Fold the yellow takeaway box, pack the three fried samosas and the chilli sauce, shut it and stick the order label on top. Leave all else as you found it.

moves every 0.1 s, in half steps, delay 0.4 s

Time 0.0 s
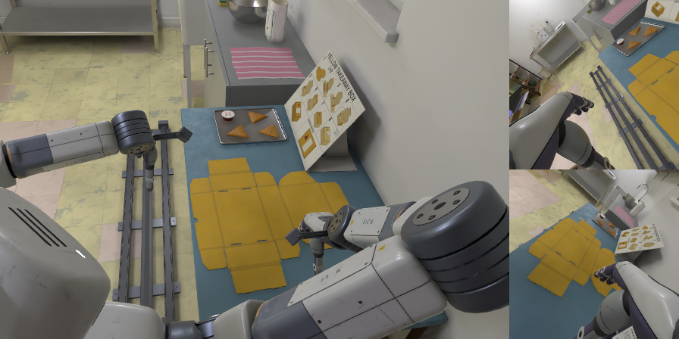C542 R543686385500600500483500599096t515488623i521606624m504606625r487607622l472604602e553578307 L447677436500600500517500401096t515512623i521394624m504394625r487393622l472396602e377632372

hold
R500496500 L500496500
R500488500e500488500 L500486500e500488500
R500474500e502474501 L500474500e500474500
R500462500e501460503 L500462500e500460500
R500452500e498456496 L500454500e500454500
R500446500e494454491 L500444500e500452500
R500452500e498456496 L500452500e500456500
R500456500e500458500 L500458500e500458500
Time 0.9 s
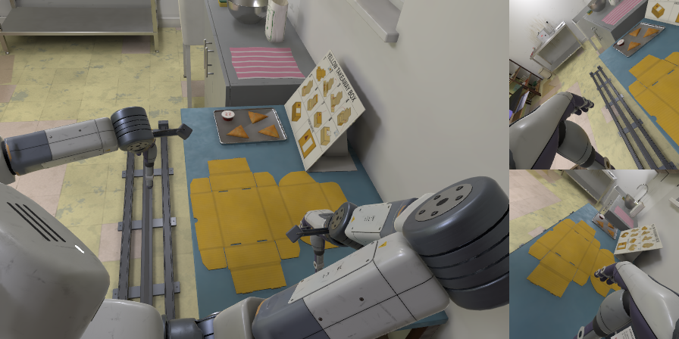C542 R543682386500600500483500599096t515488623i521606624m504606625r487607622l472604602e553573307 L447673437500600500517500401096t515512623i521394624m504394625r487393622l472396602e377627372

R500458500e500458500 L500458500e500456500
R500460500e500458500 L500460500e500458500
R500460500e502460501 L500460500e500460500
R500458500e502458501 L500458500e500458500
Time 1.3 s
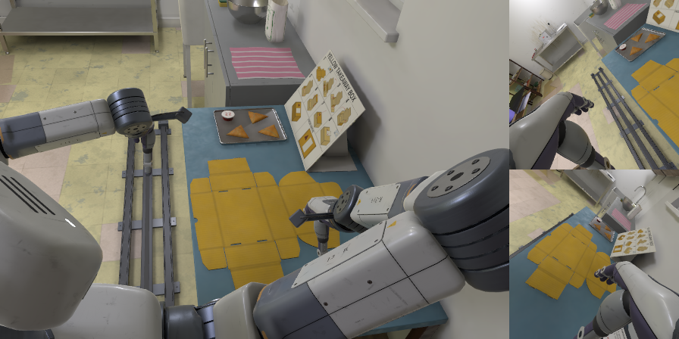C542 R543672385500600500483500599096t515488623i521606624m504606625r487607622l472604602e553563306 L447663436500600500517500401096t515512623i521394624m504394625r487393622l472396602e377618372

R500458500e502458501 L500458500e500458500
R500458500e500456500 L500458500e500456500
R500456500e500456500 L500458500e500456500
R500456500e500456500 L500456500e500456500
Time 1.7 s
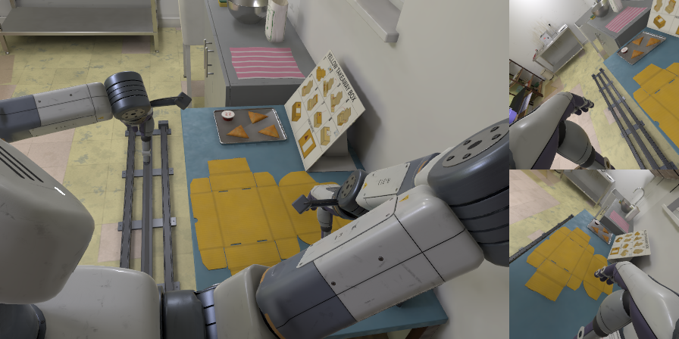C542 R543663385500600500483500599096t515488623i521606624m504606625r487607622l472604602e553554306 L447654437500600500517500401096t515512623i521394624m504394625r487393622l472396602e377609372

R500456500e500456500 L500456500e500458500
R500460500e501458503 L500460500e500460500
R500470500e505462508 L500470500e499464502
R500482500e506474509 L500482500e499476502
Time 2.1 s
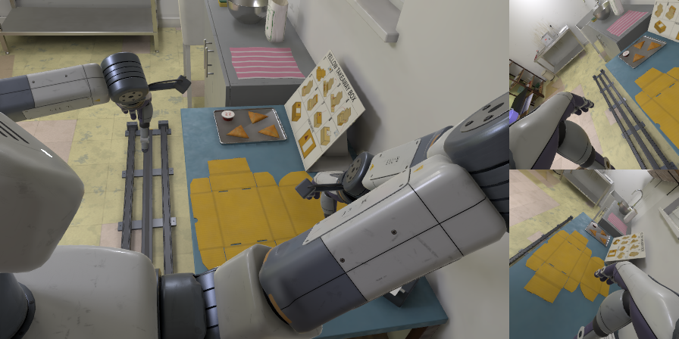C542 R543654385500600500483500599096t515488623i521606624m504606625r487607622l472604602e553545306 L447645436500600500517500401096t515512623i521394624m504394625r487393622l472396602e377600372

hold
hold
hold
hold
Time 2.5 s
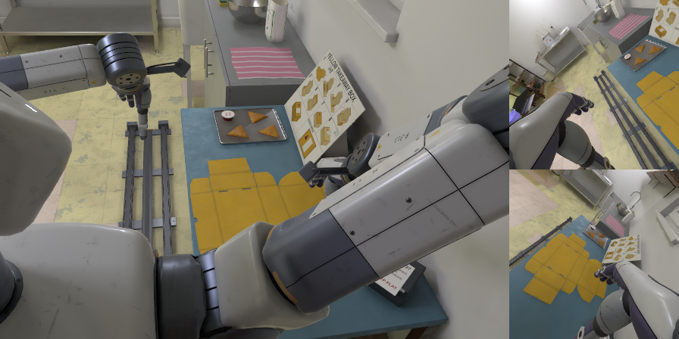C542 R543646385500600500483500599096t515488623i521606624m504606625r487607622l472604602e553538307 L447638436500600500516500401096t515512623i521394624m504394625r487393622l472396602e377592372

hold
hold
B501500497
B505500492
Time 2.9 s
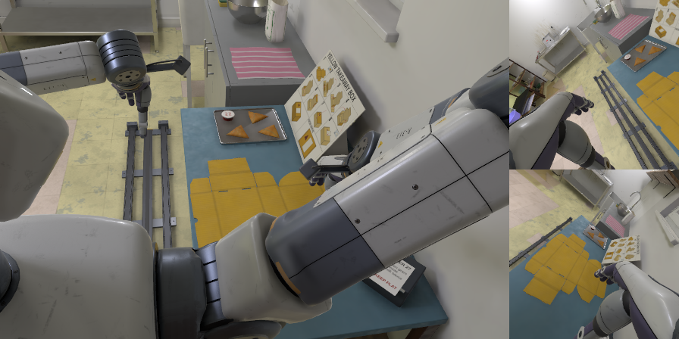C542 R543646385500600500483500599096t515488623i521606624m504606625r487607622l472604602e553537307 L447637436500600500517500401096t515512623i521394624m504394625r487393622l472396602e377592372

B509500486
B513500479
B517500472
B521501465
B525502459
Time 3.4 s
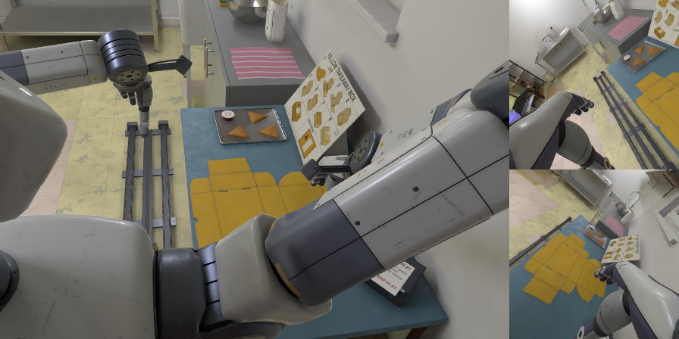C542 R544646385500600500485500599096t515488623i521606624m504606625r487607622l472604602e554537306 L449637437500600500515500401096t515512623i521394624m504394625r487393622l472396602e379592376

B529503454
B534504449
B539506443
B542509439
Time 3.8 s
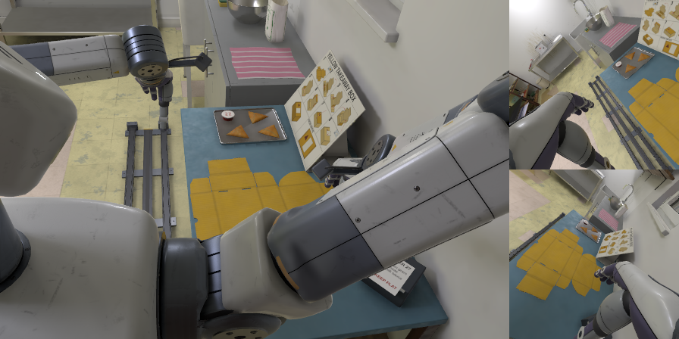C542 R552646383500600500494500600096t515488623i521606624m504606625r487607622l472604602e554537304 L462637444500600500506500400096t515512623i521394624m504394625r487393622l472396602e387592391

B546512434
B549515430
B551518427
B554523424
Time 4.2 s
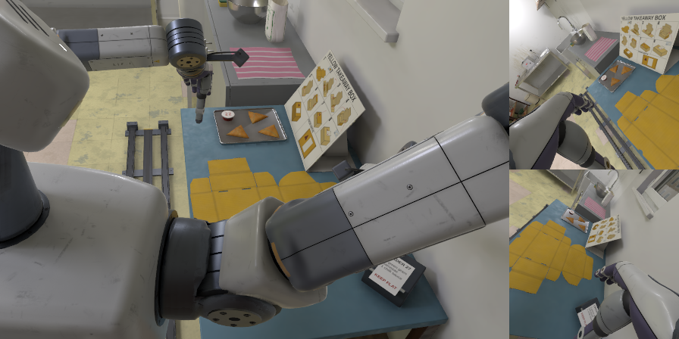C542 R564646380500600500511500599096t515488623i521606624m504606625r487607622l472604602e552538301 L485637455500600500489500401096t515512623i521394624m504394625r487393622l472396602e403592415

B556528421
B555532420
B555536417
B554540417
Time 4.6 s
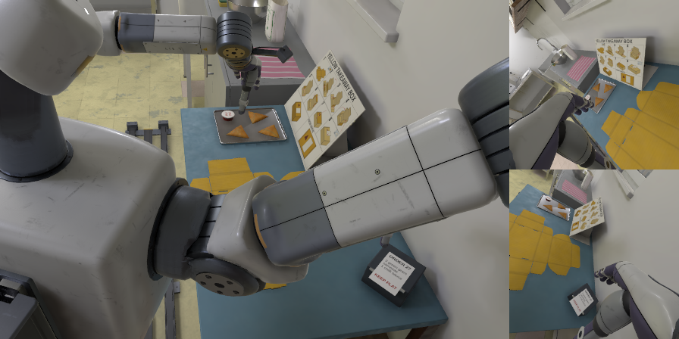C542 R573646374500600500532500595096t515488623i521606624m504606625r487607622l472604602e544538300 L513637465500600500468500405096t515512623i521394624m504394625r487393622l472396602e424592445

B553545416
B548548417
B545550417
B541551418
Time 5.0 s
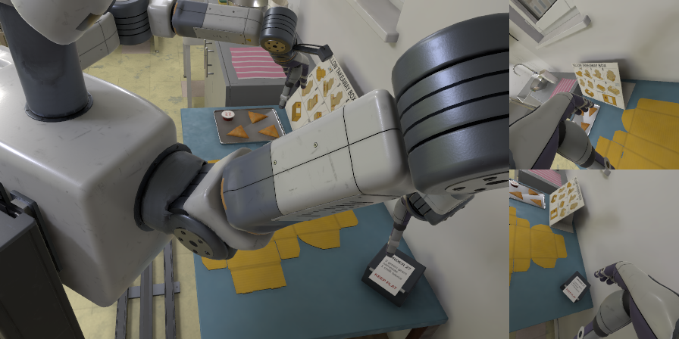C542 R576646368500600500554500584096t515488623i521606624m504606625r487607622l472604602e528538303 L540637470500600500446500416096t515512623i521394624m504394625r487393622l472396602e448592473

B535551421
B531552422
B527551425
B522548429
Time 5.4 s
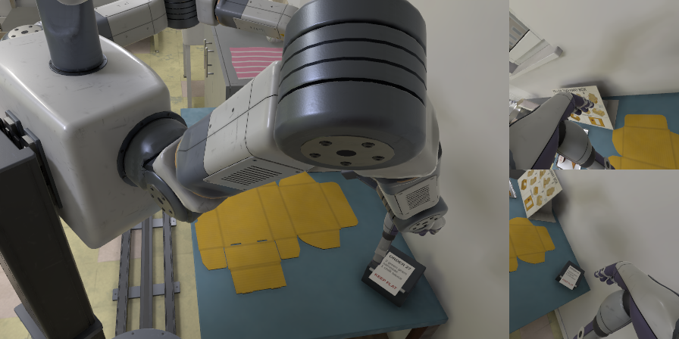C542 R571646362500600500572500570096t515488623i521606624m504606625r487607622l472604602e512538308 L558637470500600500428500430096t515512623i521394624m504394625r487393622l472396602e466592491

B517546432
B514543436
B511539441
B507535446
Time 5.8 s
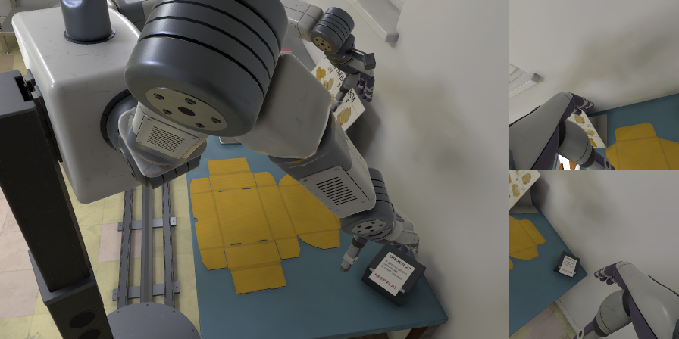C542 R555646354500600500588500548096t515488623i521606624m504606625r487607622l472604602e481538319 L572637462500600500412500452096t515512623i521394624m504394625r487393622l472396602e490592507

B505530452
B504527457
B502523463
B501519469
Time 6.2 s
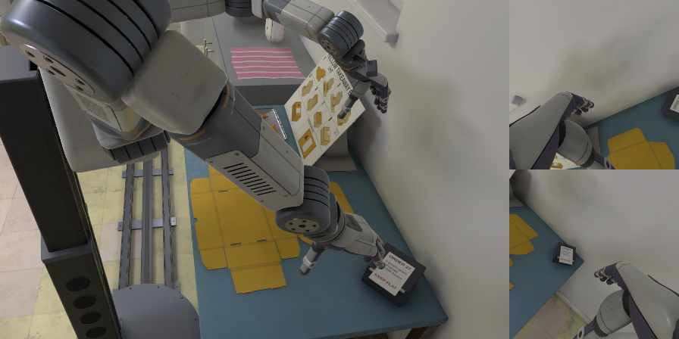C542 R539646350500600500595500531096t515488623i521606624m504606625r487607622l472604602e460538328 L575637452500600500405500469096t515512623i521394624m504394625r487393622l472396602e503592511

B500514476
B500510481
B500506488
hold
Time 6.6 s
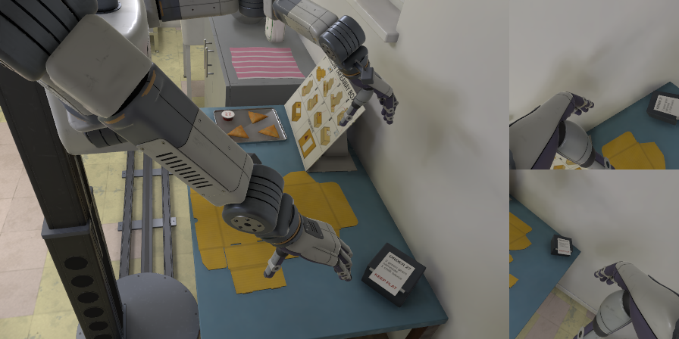C542 R526646346500600500598500518096t515488623i521606624m504606625r487607622l472604602e446537335 L575637443500600500402500481096t515512623i521394624m504394625r487393622l472396602e510592512

hold
hold
hold
R500500500
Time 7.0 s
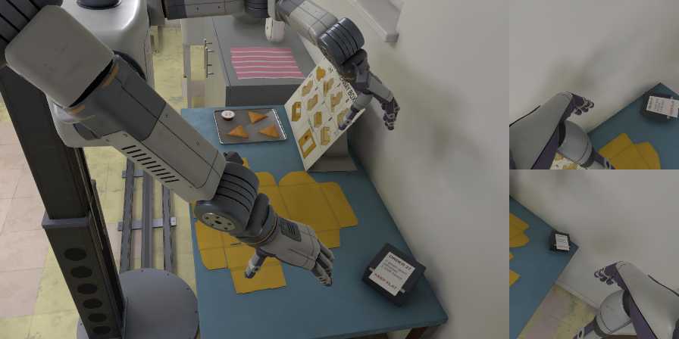C542 R520646345500600500599500514096t515488623i521606624m504606625r487607622l472604602e441537337 L574637439500600500401500486096t515512623i521394624m504394625r487393622l472396602e512592511

hold
hold
hold
hold
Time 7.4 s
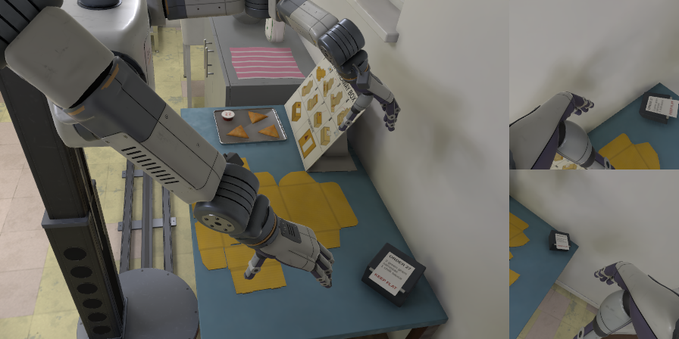C542 R521646345500600500599500514096t515488623i521606624m504606625r487607622l472604602e442537337 L574637439500600500401500486096t515512623i521394624m504394625r487393622l472396602e512592511

L496504495496500502500
L490508486487498506500
L483514475476496511500
L477516464466496516500
L471516453457494523500e499534516
Re503496499 L461512445446490530500e498538518
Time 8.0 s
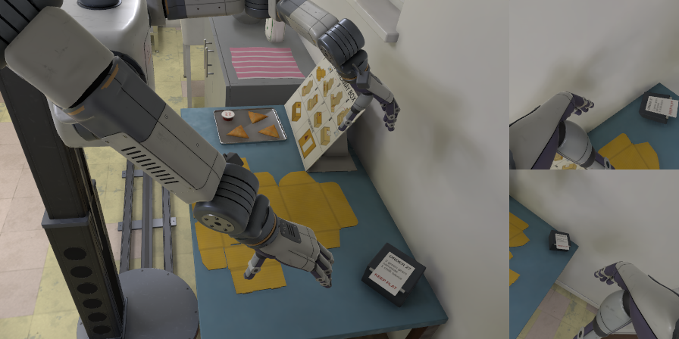C542 R520646345500600500599500514096t515488623i521606624m504606625r487607622l472604602e442537337 L574638438499600498401499486096t515512623i521394624m504394625r487393622l472396602e512593511

L456504439437486536500e498544522
L454490438430482543500e495556523
Re497502501 L455470441421478550500e492566528
L461450449414472557500e487574532
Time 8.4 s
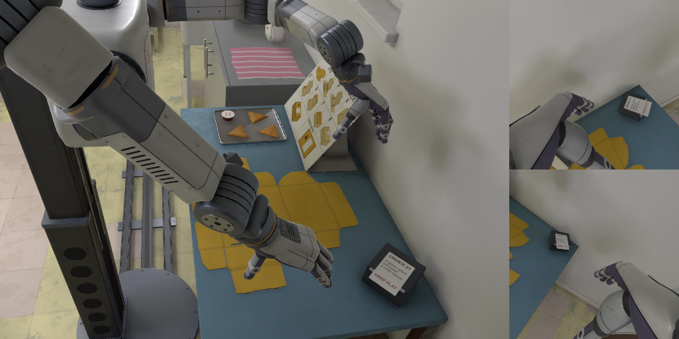C542 R520646345500600500599500514096t515488623i521606624m504606625r487607622l472604602e442537336 L568640429486595471403481485096t515512623i521394624m504394625r487393622l472396602e512600514

L471432463410468568500e481582533
L485410483405466575500e477580533
L502398508400464583500e469588535
L520390539396466590500e460592534
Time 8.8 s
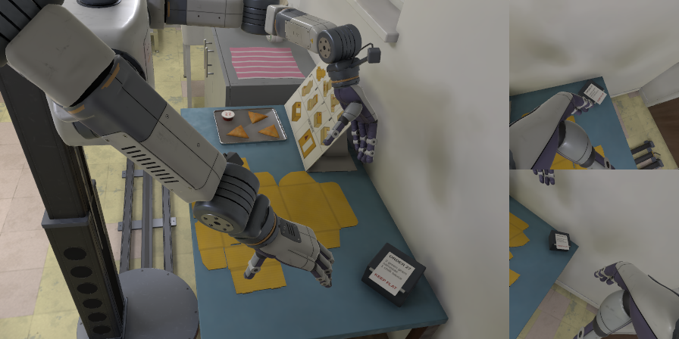C542 R520646345500600500599500514096t515488623i521606624m504606625r487607622l472604602e442538336 L557636415468559426417445491096t515512623i521394624m504394625r487393622l472396602e510614520

L538390571393468595500e452596531
L552404601391470597500e446598525
L559426625389472598500e439600518
L559456634391474594500e435594509
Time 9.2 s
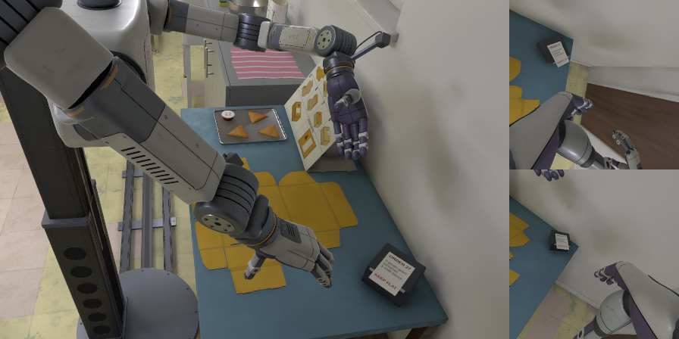C542 R520646345500600500599500514096t515488623i521606624m504606625r487607622l472604602e442537337 L556613412479481404458413527096t515512623i521394624m504394625r487393622l472396602e504631527

L557492635398476590500e433588501
L552528632402476587500e432584492
L544562622411478585500
L532592610416480584500
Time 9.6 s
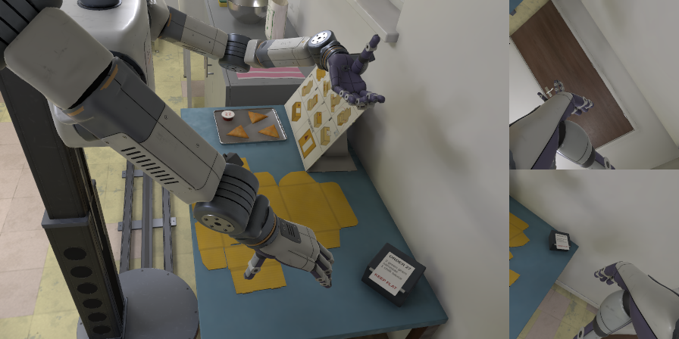C542 R521646345500600500599500514096t515488623i521606624m504606625r487607622l472604602e441538337 L569593435534422447500444583096t515512623i521394624m504394625r487393622l472396602e493649531

L515618599421480585500
L499640584427482586500e424562478
L480654573433484588500e423554480
L463662562439484585500e424548482
